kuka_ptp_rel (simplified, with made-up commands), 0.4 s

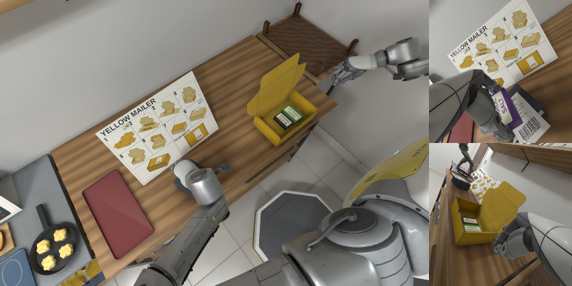R joints -5 90 -44 121 13 8 42, 437 -370 151, 21 22 -95, 64 70 31, 0, tips 18 47 134, 25 59 136, 7 55 135, -12 55 131. L joints 35 85 -82 134 7 -58 102, 473 360 143, 0 0 -100, -99 -16 0, 84, tips 10 4 134, 26 -99 138, 6 -93 136, -11 -94 131. Torso joints 836. Base. Camera 213 404 916, 37 -22 -90, -59 -80 -5

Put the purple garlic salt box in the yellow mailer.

R: PTP_REL {A1 0.03, A2 -0.12, A3 -0.09, A4 -0.10, A5 -0.04, A6 0.02, A7 -0.06}
L: PTP_REL {A1 3.32, A2 -13.66, A3 -1.39, A4 4.18, A5 0.26, A6 -16.52, A7 -0.31}
L: GRIP(68.6)
L: SET_thumb({thumb_x -1.0, thumb_y 0.0, thumb_z 0.0})
SET_torso({t1 0.9})
